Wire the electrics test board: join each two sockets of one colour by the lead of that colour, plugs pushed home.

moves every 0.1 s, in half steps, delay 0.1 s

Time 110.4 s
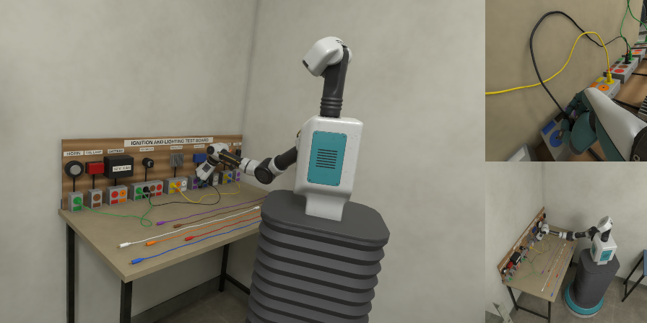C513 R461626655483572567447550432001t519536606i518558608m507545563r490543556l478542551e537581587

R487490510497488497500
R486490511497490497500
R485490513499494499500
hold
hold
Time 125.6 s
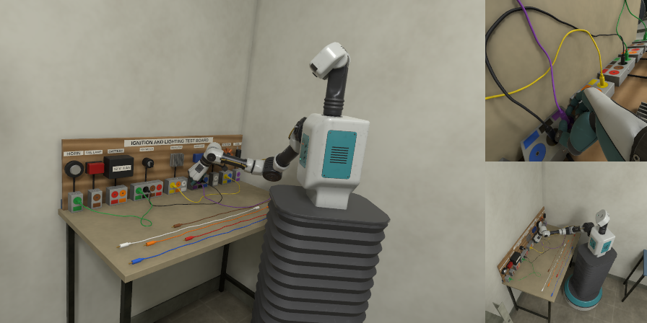C513 R453625648483571569444550434008t522530607i518561607m507545563r490542556l478541551e549586614

R513462449495498498500t497499500r500498506l500499504
R510456442490498499500t497501500m500500506r500499504l501499503
R508456443489498497500m500500505l500501504
R509466450491498496500m500499505r500500502l501499504
R506480469r500500502l501499504
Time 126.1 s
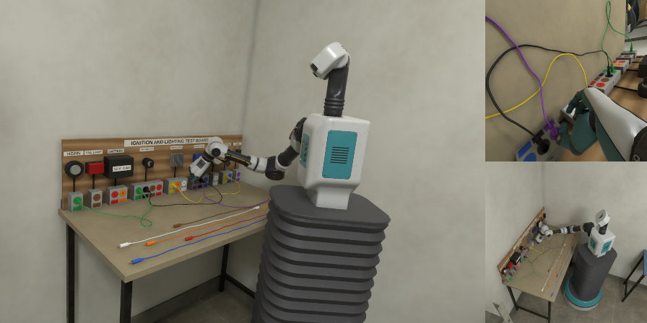C513 R456617635483575564446547430010t518529607i518565608m507544573r490540562l478540557e551585615

R504492486497500499500r500500502
R501496497r500500502
Rr500500502
hold
hold
hold
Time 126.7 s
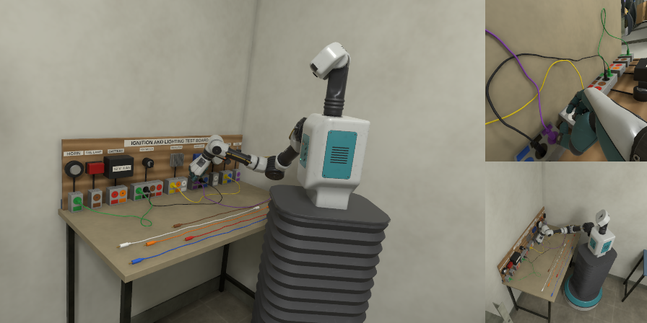C513 R456616633483576563446546430010t518530607i518565608m507543574r490540566l479539560e551585615

hold
R501498497
hold
R501496497
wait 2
B498501496
B494504485
B488508469
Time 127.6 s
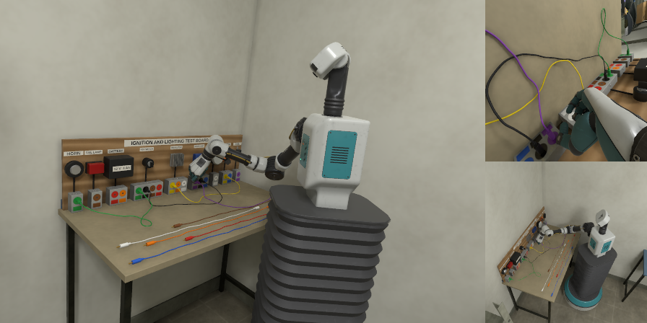C513 R457616634484576563445546430010t518530607i518565608m507543574r490540566l479539560e554585615

B481513453
R507492496 B476517441
B473519432
B473520429
B474519431
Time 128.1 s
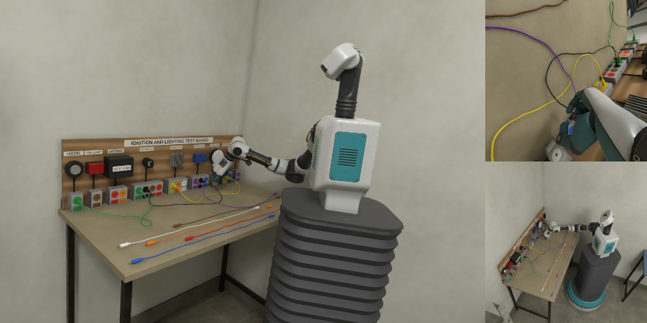C513 R496616648496576565433546442010t518530607i518565608m507543574r490540566l479539560e589585610

B476518437
B480514448
B485511461
B491506477
hold
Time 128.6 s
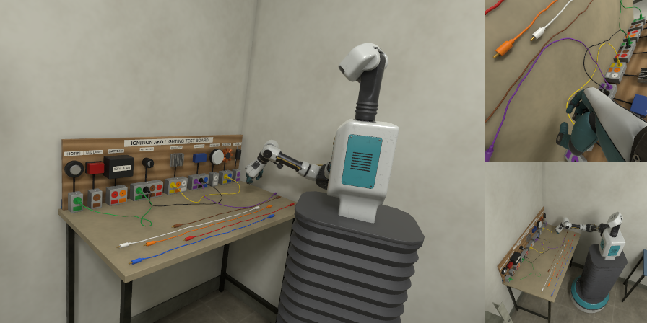C513 R532615653508576564423546455010t518530607i518565608m507543574r490540566l479539560e613585601

hold
hold
hold
hold
hold
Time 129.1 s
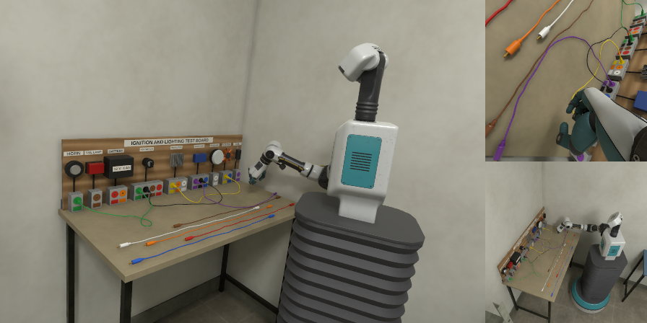C513 R534616654509576564423546457010t518530607i518565608m507543574r490540566l479539560e615585600

hold
hold
hold
R487478484500502500500
R475458470500504503500
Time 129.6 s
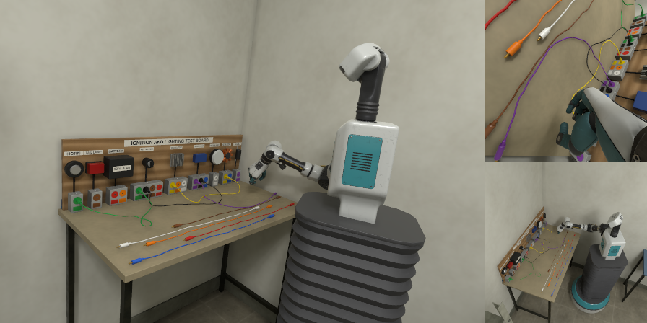C513 R534615653510576564422546457010t518530607i518565608m507543574r490540566l479539560e614585599

R467446461499504504500
R468450462499504502500
R479466475499504502500
R491484488
hold
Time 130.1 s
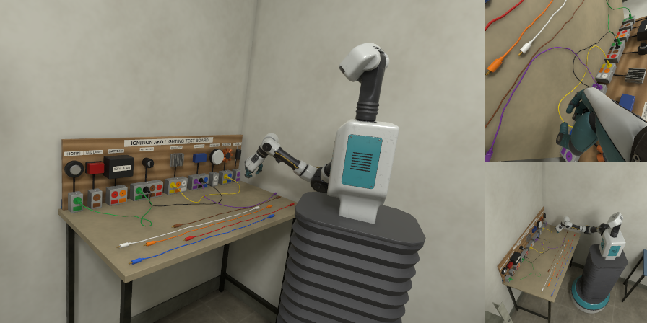C513 R528606646510577563420544459010t518530607i518565608m507543574r490540566l479539560e605588597

hold
hold
B500500495
B500501481
B500501463
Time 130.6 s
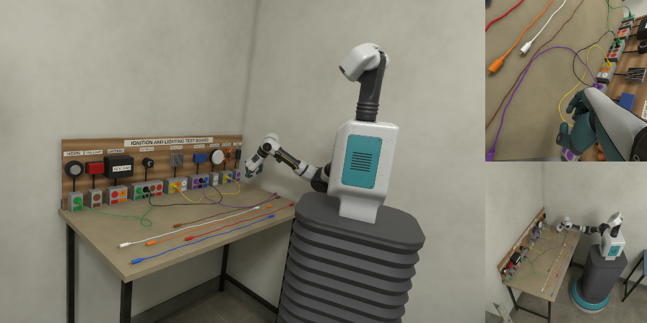C513 R531606648511577563419544461010t518530607i518565608m507543574r490540566l479539560e607588597

B499501449
B499501444
B499502450
B500501464
B500501484
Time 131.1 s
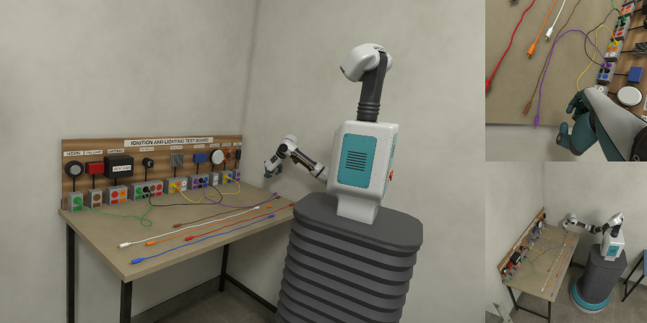C513 R558606656521577560414544475010t518530607i518565608m507543574r490540566l479539560e623588594

hold
hold
hold
hold
hold
R501502503501508503500
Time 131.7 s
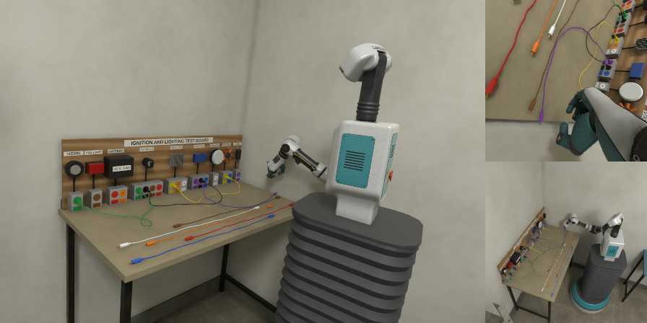C513 R559606657522577560414544476010t518530607i518565608m507543574r490540566l479539560e626588593

R500510509501518507500
R500518513501524512500
R501520516502528514500
R504524518504530515500
R504524518504530518500
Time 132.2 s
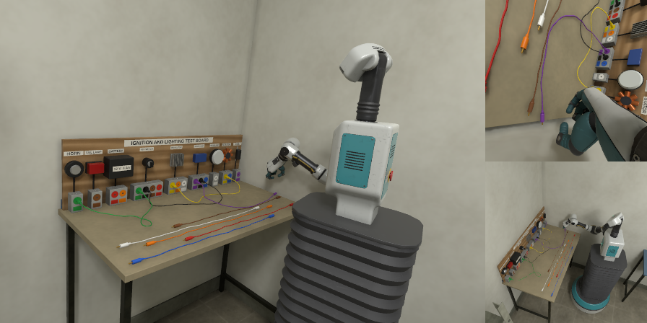C513 R560610660526579556407537492010t518530607i518565608m507543574r490540566l479539560e626590591

R504526518506530519500
R504526518508528520500
R507526517507528521500
R509526518507528521500
R509528518509526522500
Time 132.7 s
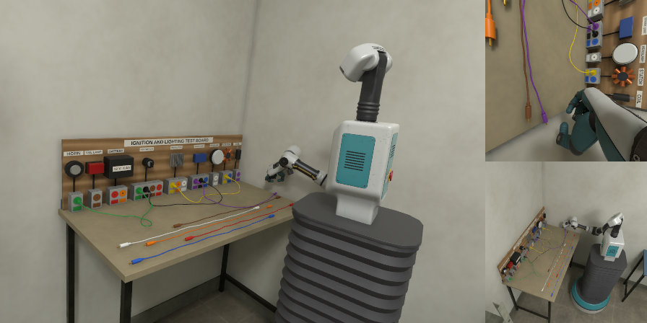C513 R561618665527581553404520518010t518530607i518565608m507543574r490540566l479539560e630593587

R507534517510526521500
R506536514509526518500
R504536513509524513500
R504534511508518511500
R502534505505512507500
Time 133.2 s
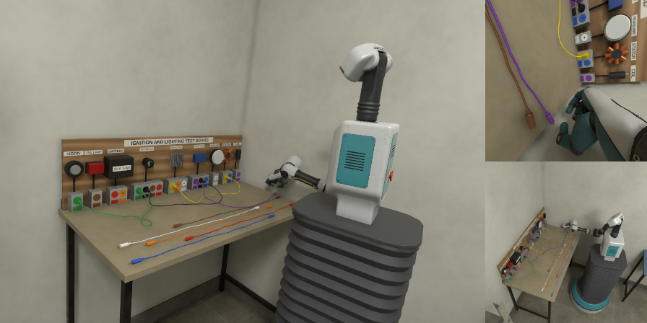C513 R563627670526581553409503540010t518530607i518565608m507543574r490540566l479539560e630597581

R502520501
R501506498502502501500
hold
hold
R498510499
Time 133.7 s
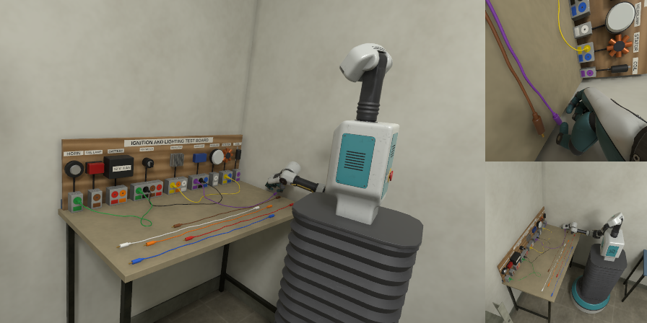C513 R563631670526581553410500544010t518530607i518565608m507543574r490540566l479539560e629598580

R497526501
R497530501
R500524500t500505500i501495500
R504514497
R504506496i501495500
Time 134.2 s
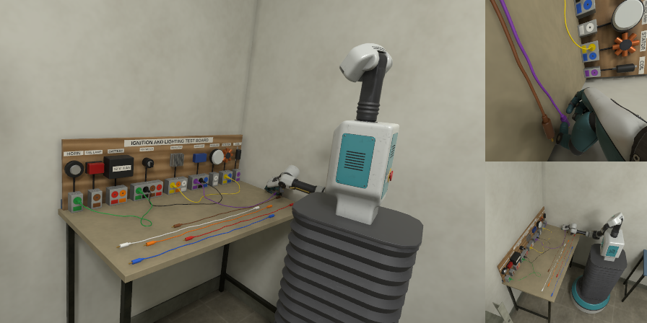C513 R563637671526580553410500544006t517532606i518562608m507543574r490540566l479539560e627600578

Ri500495500
R504502497
Rt501498500i500499500
R504502497t501502498i501497498m500500498r500500499l500501498
Rt501506496i501494496m500500497r500500497l501500497
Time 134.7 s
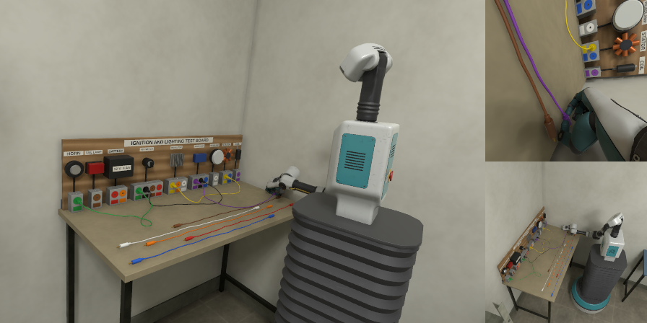C513 R563637671525580554410499544002t517534606i518559607m507543574r490540565l479539559e628600578

Rt501508496i501492496m500500497l501500497
Rt501508496i502491496m500500497r500500497l501500497
R495494484t501509496m500500497r500500497
R486484461m500500497r500500497l500500498
R473464446501496498500i501491496m500500497r500500497l500500498
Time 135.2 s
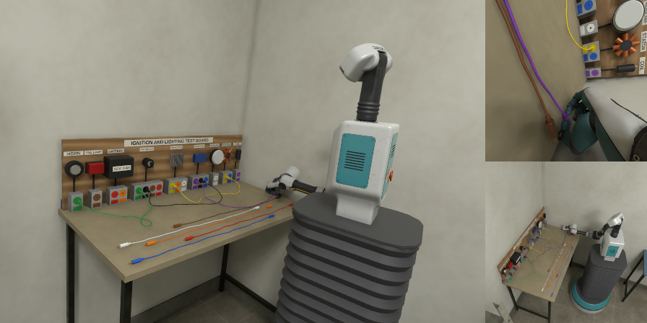C513 R563637669526581553410500544001t518534606i519558607m507543569r491540561l479539555e628600578

R464438442501492498500t501506497i500494497m500500497l500500498
R469424464499488497500t501505498i500495498m500500497r500501497l500501498
R485426499497486496500t500504498i500496498m500500497
R498444521497490496500t500505498i501495498m500501498l500501499
R501470516498494499500t500504498i501496498r499501499l500501499
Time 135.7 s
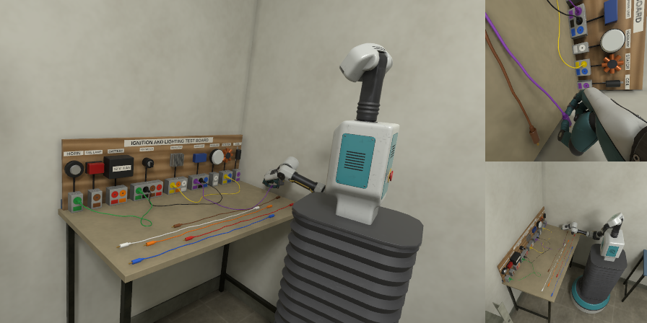C513 R556622662523580555407502536002t518534606i518558608m507543564r491541557l479540552e627600577

Rm500501499
Rr499502499l500501499
hold
B501500501
B506498507
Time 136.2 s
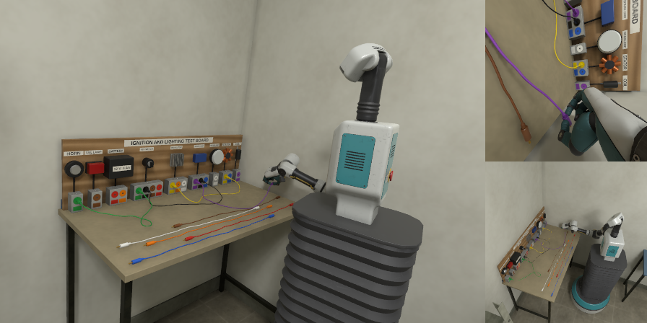C513 R556620663522581555406502534002t518534606i519558608m507545563r490543556l478542551e627598580

B517495517
B528491529
B537489539
B542487544
B543487544
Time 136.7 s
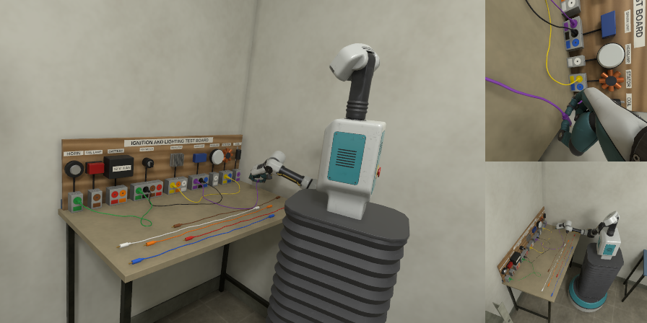C513 R527621669516581557403502524002t518534606i519558608m507545563r490543556l478542551e607598594

B538489540
B529492532
B518495520
hold
hold
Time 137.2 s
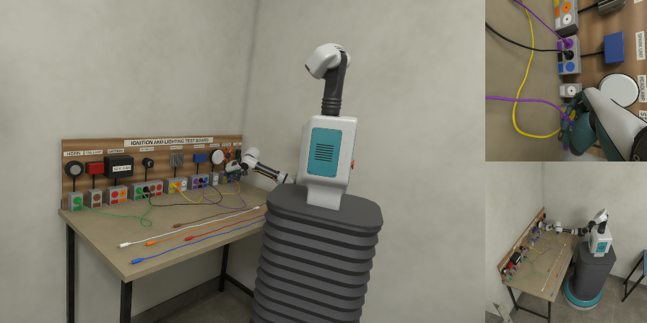C513 R500621671511581558401503515002t518534606i519558608m507545563r490543556l478542551e588598605

hold
hold
hold
hold
Rt500503499
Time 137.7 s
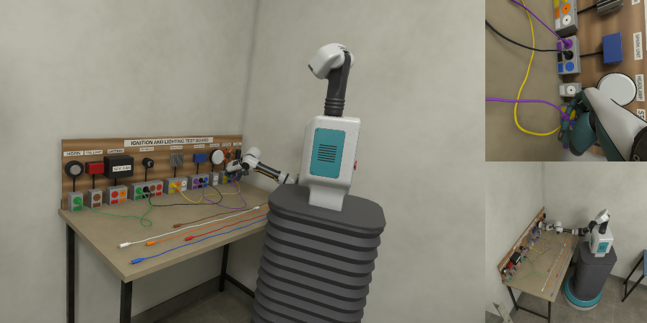C513 R501621671510581558401502515002t518534606i519558608m507545563r490543556l478542551e588598605

hold
hold
R506494505499492494500t501504499i501495497
R512494517498484486500
R516494528498476480500
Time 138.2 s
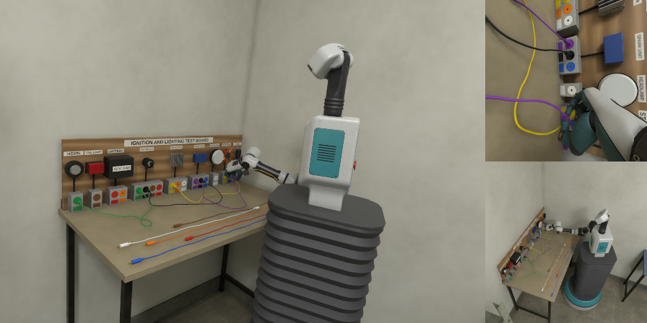C513 R502620673511580559401507509002t518534606i519558607m507545563r490543556l478542551e589596607

R518494529497472478500
R519494531499470476500
R521494532502470476500
R521494532502470476500
R521494532503470477500
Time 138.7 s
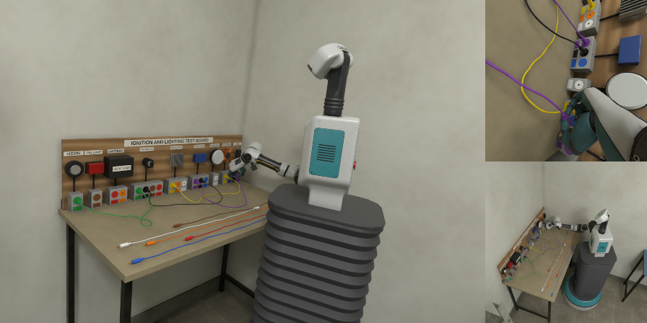C513 R507620682512578561405527484002t518534606i519558607m507545563r490543556l478542551e589589616

R518496532504470475500
R519498533506470477500
R518498532507470478500
R519496533509468476500
R518498532510470477500
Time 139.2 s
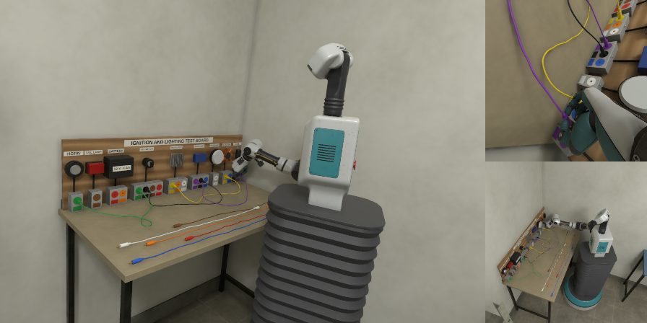C513 R512620691510572568420547462002t518534606i519558607m507545563r490543556l478542551e585584620

R519500533513470477500
R518504535513470477500
R515508535515470478500
R513510536515472481500
R511514532514474483500
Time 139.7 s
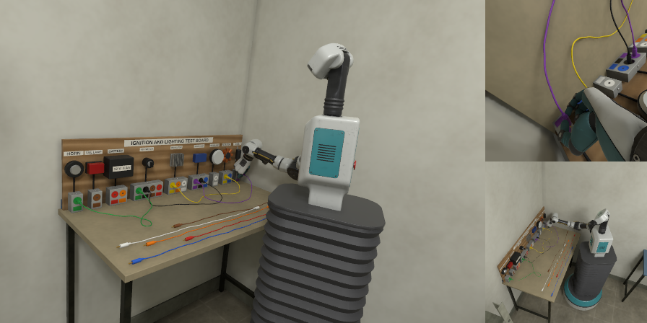C513 R516622701504562578442565451002t518534606i519558607m507545563r490543556l478542551e580583620

R505518529511480486500
R498518522509486492500
R497510510
R499502502
hold
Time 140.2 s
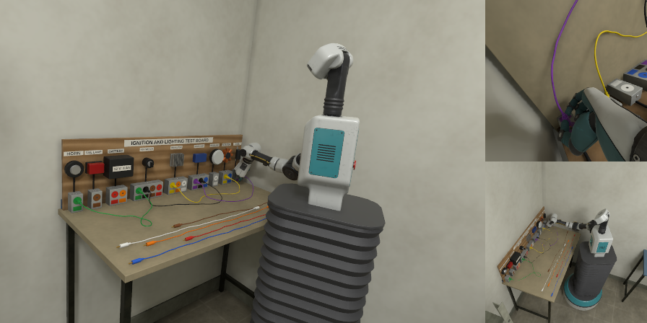C513 R515626706500557582452572449002t518534606i519558607m507545563r490543556l478542551e575583620

R502496497
hold
hold
hold
R504494498
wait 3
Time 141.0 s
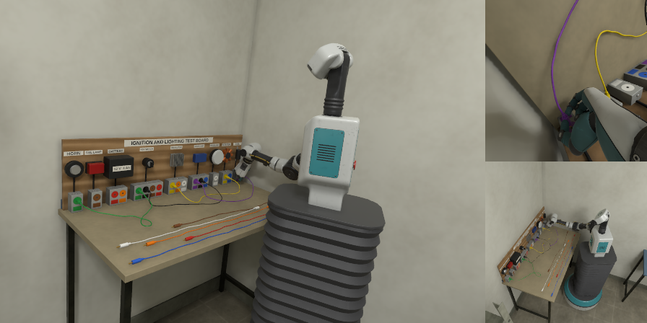C513 R516626706500558582452572449002t518534606i519558607m507545563r490543556l478542551e575583620

R496498499
R493498499
R492498501
R492496504
R493496505
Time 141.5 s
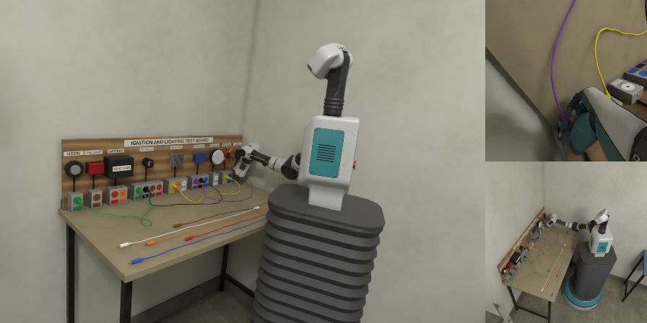C513 R514626707500558582452572449002t518534606i519558607m507545563r490543556l478542551e572582619

R493494505
R496494502
hold
Rt499505498i500494497
Rt499506497i501493496
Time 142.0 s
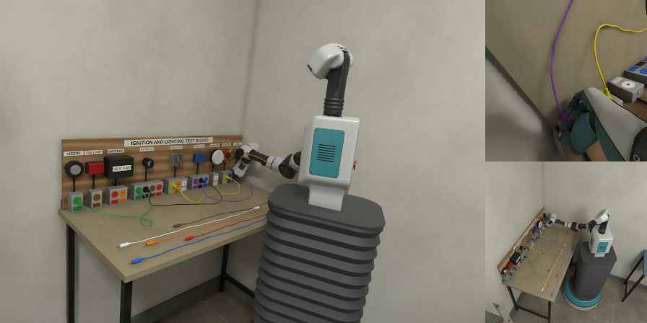C513 R513626708500558582452572449002t518534606i519558607m507545563r490543556l478542551e570581619

Rt499508497i501492496
R501496498502498501500t500510495i502490494
R500494500505490504500t501517491i503484490m500500501r500500501l500500501
R500492503508484509500t502523485i505479484
R499490504505482507500t502524485
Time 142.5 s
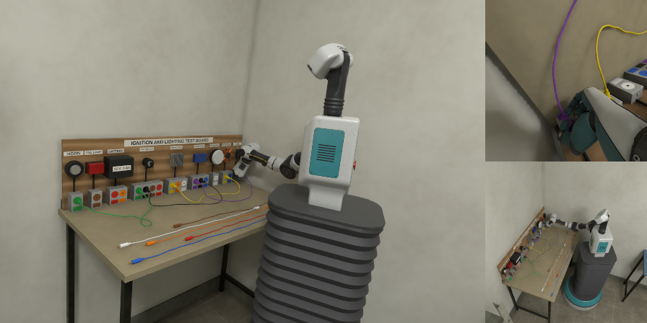C513 R513626709494555583453572449002t519534607i519557607m507545564r490542557l478542552e573582620

R496490505502484501500m500500499r500501499
R493488502i505478484l501500499
R494490501
hold
hold
